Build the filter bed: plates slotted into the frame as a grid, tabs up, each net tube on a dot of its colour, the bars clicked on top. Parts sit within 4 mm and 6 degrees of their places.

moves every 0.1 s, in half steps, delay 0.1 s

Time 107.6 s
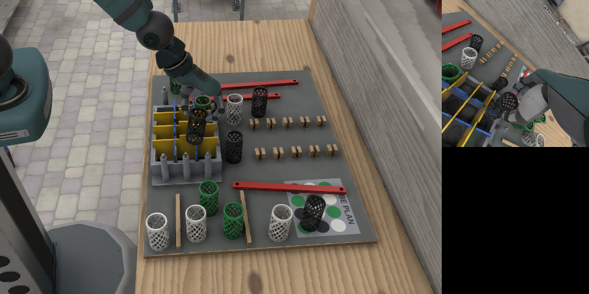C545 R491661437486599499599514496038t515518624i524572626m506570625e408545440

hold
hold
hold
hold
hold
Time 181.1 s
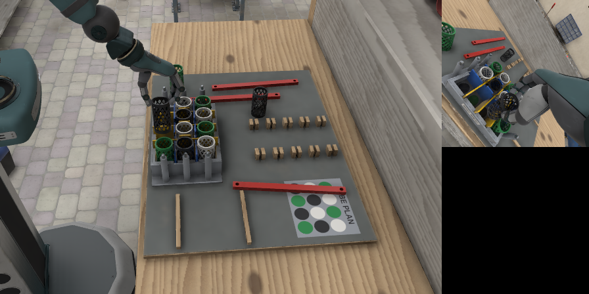C545 R469662451499599486596504527039t515517624i524572625m507572625e385541442

R500510500
R500510500
R502512501
R504512500
R503508504
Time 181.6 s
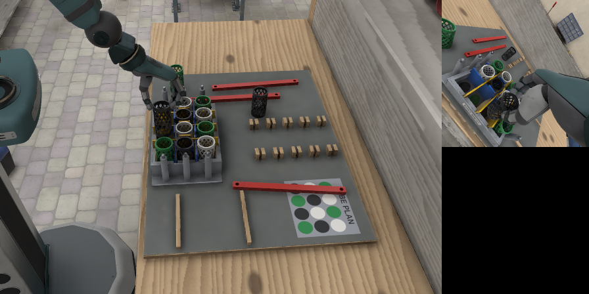C545 R470665451499599486596505527039t515517624i524572625m507572625e389542442

R502506505500498500500
R501506503502502501500
R501508498504508500500
R502508496504508500500
R501504498503504499500
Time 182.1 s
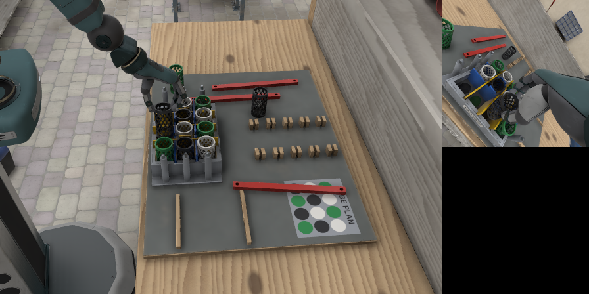C545 R470667451499599488597504524039t515517624i524572625m507572625e391542442

hold
hold
hold
R500504496503506499500
R502506492506512501500
R503508490509516500500
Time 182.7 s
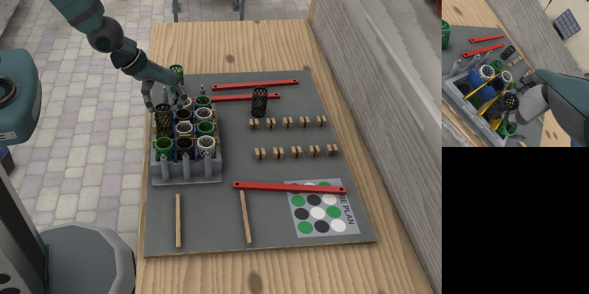C545 R470668451499599490598503521039t515517624i524572625m507572625e392543442

R503508490509516500500
R501510489509516500500
R501516489509516500500t499508499m499497500
R498530490507512499500
R498542495504508500500
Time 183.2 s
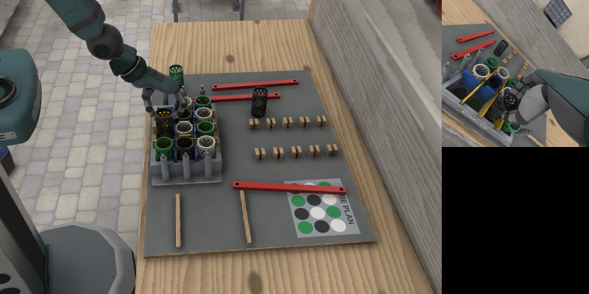C545 R471671449498600498600502507039t515517624i524572625m507572625e395544442

R499542497
R498534499500502500500
R496520498
hold
hold
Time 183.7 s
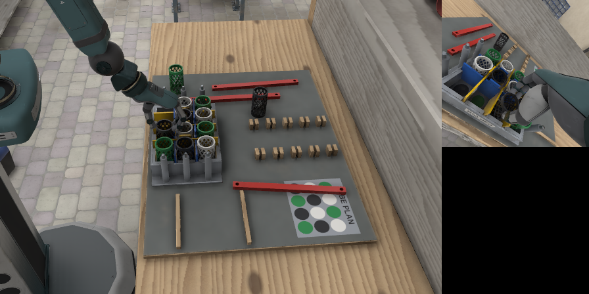C545 R470680448498600500600502503039t514518624i524572625m506572626e405547442

R500500500500500500500
Rt501506499i499497499m500498499
Rt500502500i500499500m500499500
R500498500t500499500i500501500m500501500
R500496500t500497500i500503500m500503500
R501490503t500495500i500505500m500505500
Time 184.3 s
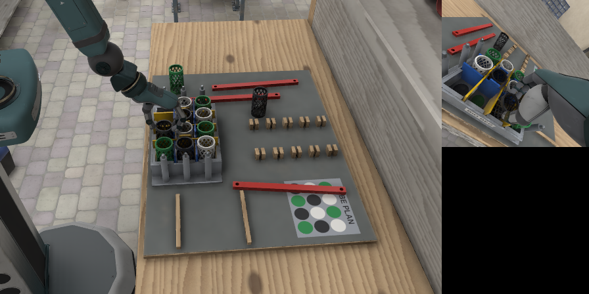C545 R470680448498600500600502503041t514517624i524573625m506572626e405547442

R501472507500498500500t501484500i500517500m500518500
R500456518500494500500t501489500i500515500m500515500
R500456549500486500500
R501466581500476500500t501499500i500503500
R501482604500472500500
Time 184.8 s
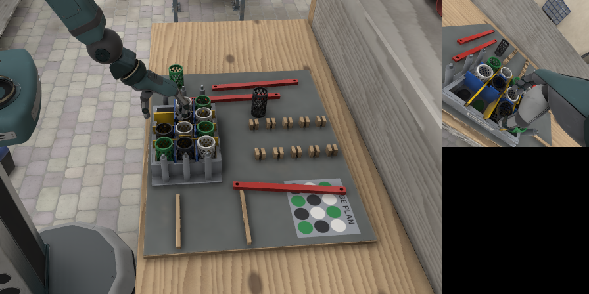C545 R470672453498600500600502508070t514504624i524589625m506589626e397544443

R501494613501470498500
R499500616501470498500
R498500618501470498500
R498500618502472501500
R500502619502474501500
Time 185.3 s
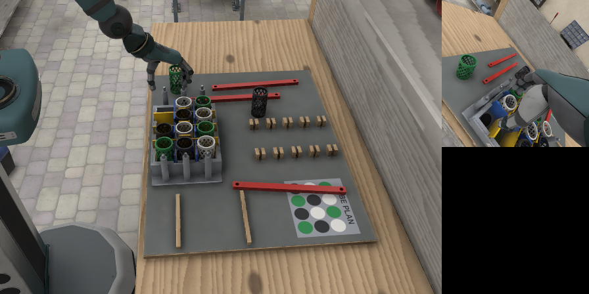C545 R471670481499600499594501535071t515504625i524589626m506590626e398545450

R500502619503474499500
R498504618503476499500
R496514610503478499500
R496530597503482499500
R497540563503488499500
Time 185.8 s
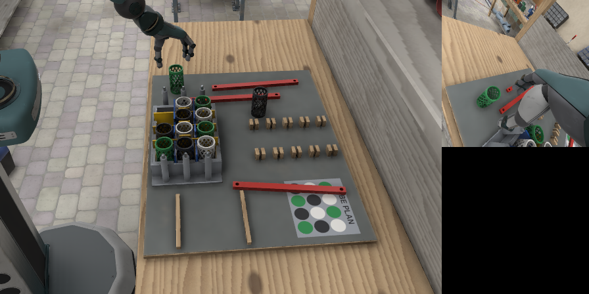C545 R471671510499600499584501555071t515504625i524589626m506590626e403549461

R498540530
R497526510
hold
hold
hold
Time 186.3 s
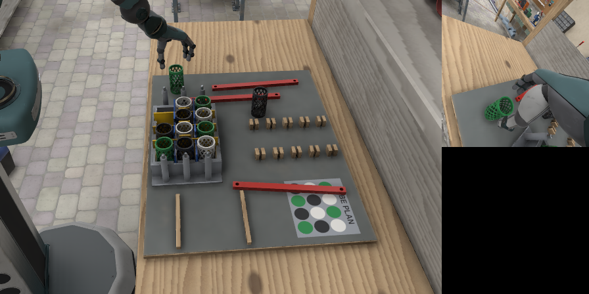C545 R471678519500600500581500559071t515504625i524589626m506590626e409554468

R501514498500500500500t500505500i500495500m500494500
R504528497t500511500i500489500m500488500
R504530497t500511500i500489500m500488500
R501526498t500511500i500489500m500488500
Rt500510500i500495500m500494500
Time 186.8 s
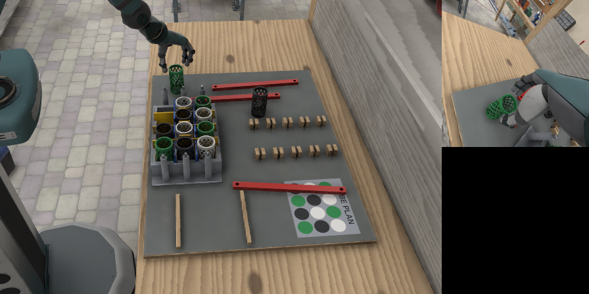C545 R471683518500600500581500559053t515512625i524580626m506580626e412556470

R500506500i500494500m500494500
Rt500503500i500496500
R500496500t500500499i499497499m500497498
R500476500t500505498i499497499m500496498
R500452500t500507498
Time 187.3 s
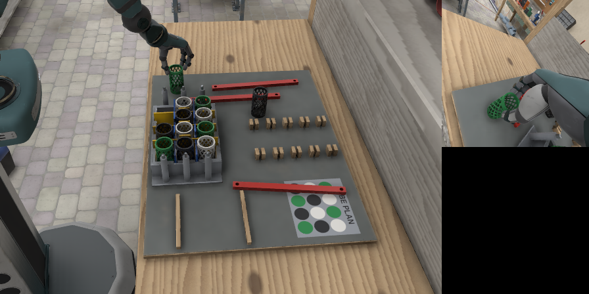C545 R471685518500600500581500559041t515518625i524574626m506573626e413557471

R499426497t500509499i500497500m500496500
R500406496
R501400480502506501500
R500408460501512503500i500496499
R499434432503518504500t501507499
